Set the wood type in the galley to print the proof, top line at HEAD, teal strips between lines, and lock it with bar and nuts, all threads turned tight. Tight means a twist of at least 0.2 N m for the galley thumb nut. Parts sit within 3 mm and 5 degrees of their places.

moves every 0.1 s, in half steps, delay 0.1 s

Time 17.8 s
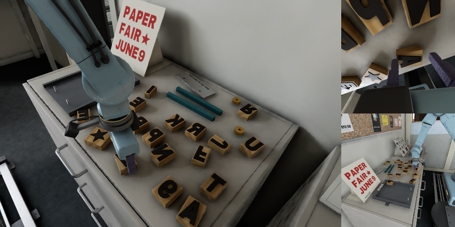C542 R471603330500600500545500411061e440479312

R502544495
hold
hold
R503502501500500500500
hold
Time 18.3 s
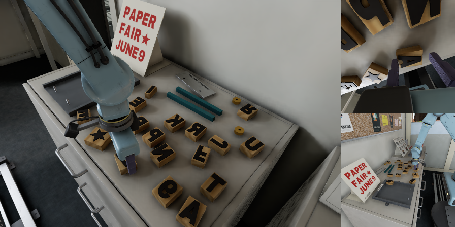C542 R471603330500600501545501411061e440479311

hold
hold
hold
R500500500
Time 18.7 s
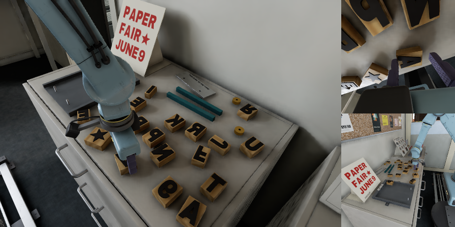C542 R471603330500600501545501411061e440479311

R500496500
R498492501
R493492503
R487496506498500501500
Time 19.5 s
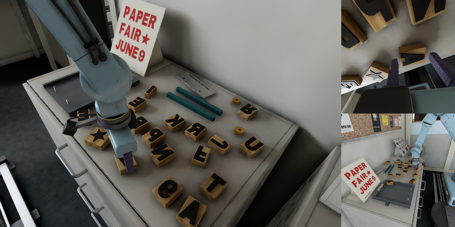C542 R470603331500600500545500411061e439478312

R503526496
R502516495
hold
hold
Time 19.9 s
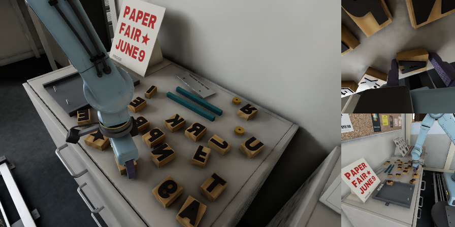C542 R470608330500600500545500411061e442482314

hold
R500500500500500500482
hold
hold
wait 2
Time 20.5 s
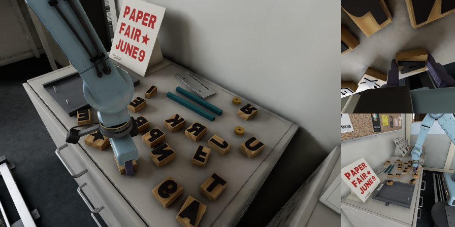C542 R470608330500600500545500411050e442482314

hold
R500494500
R500482500500500500490
R500470500
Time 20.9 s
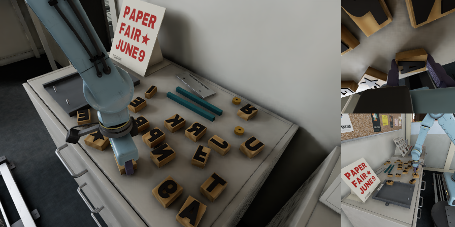C542 R470607330500600500545500411050e442481313

R500464500
R497462512500492500500
R490466536500480500500
R479472568499458498500
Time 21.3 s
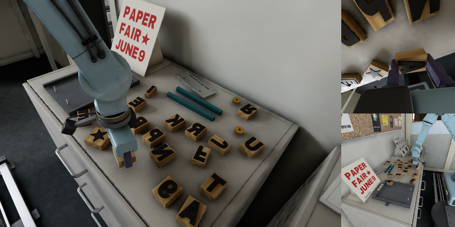C542 R470600331500600500547500412049e437477311

R466474600500432500500
R459478619498416501500
R458486626500410500500
R456494631500408500500
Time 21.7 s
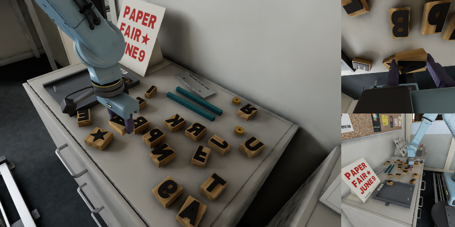C542 R464595347500600500576500435049e431476317

R455498630500410500500
R457504629500412500500
R457510629501410502500
R459516623501410502500
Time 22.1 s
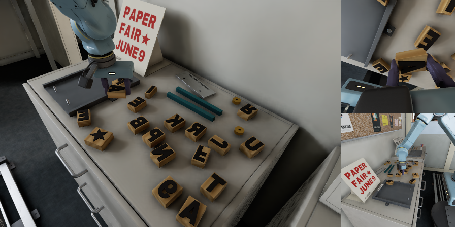C542 R453593379501600499600500507049e431483328

R461522618500412500500
R468522595502432499500
R478518566503460501500
R489510534500484500500
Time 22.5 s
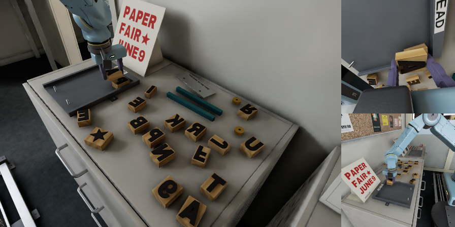C542 R445598404500600499576500565049e433495341

R495506513500494500500
R499502503
hold
hold
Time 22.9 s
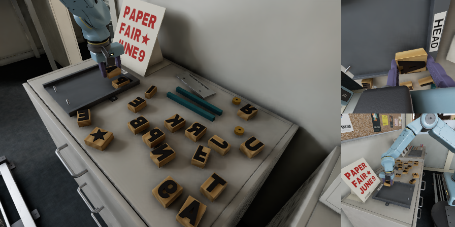C542 R443599408500600500571500571049e433498344

hold
R501506497
R503514496501502502500
R501520497
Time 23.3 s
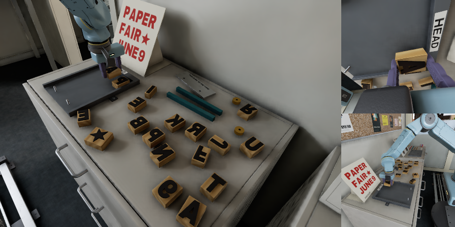C542 R443600408500600500571500570049e433498344

R502524499
R501524497
R505522496
R505514496
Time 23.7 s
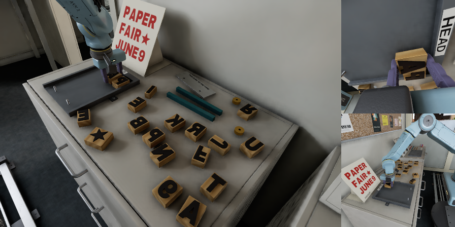C542 R444605407499600500572500570049e435501346

hold
hold
R500500500
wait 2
R500500500500500500510
R500500500500500500505
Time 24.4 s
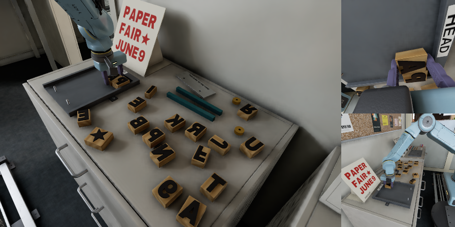C542 R444606407499600500572500570049e435502346

hold
hold
R499498498
R499494498
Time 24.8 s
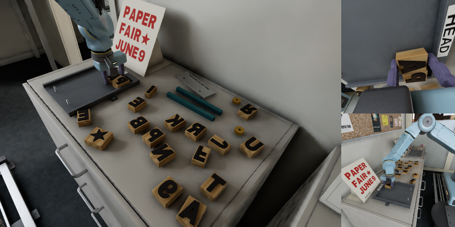C542 R444606407499600500572500570055e435502346

R499484498
R499472498
R506466493500508500500
R517468481500524500500
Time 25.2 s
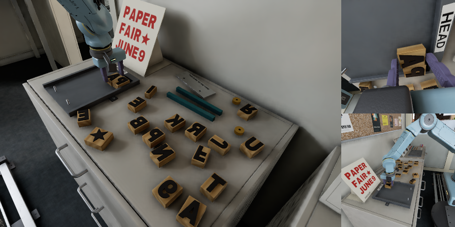C542 R444602406499600500572500569055e435500344

R532474465500550500500
R543480451500576500500
R549484444500592500506
R551486440500598500500
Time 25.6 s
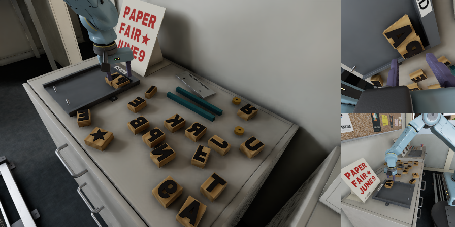C542 R450597400500600501592500540055e434493339

R552490442500596500500
R553492439498598501500
R555494439498600501500
R555496439499600498500
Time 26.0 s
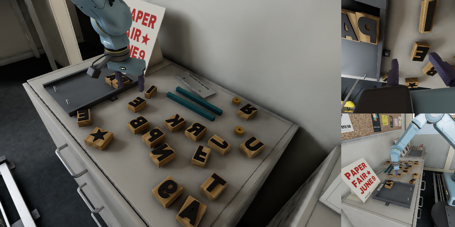C542 R463594385499600500591501459061e433488334

R554500437499598498500
R553502439500596500500
R555504439500600500500
R553506439500600500500
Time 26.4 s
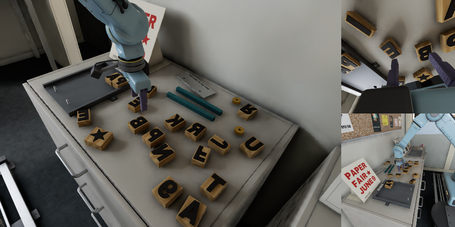C542 R474594373500600501547500412061e433486331

R551508440500598500500
R549510444500596500500
R548514446498596501500
R544516448497590499500
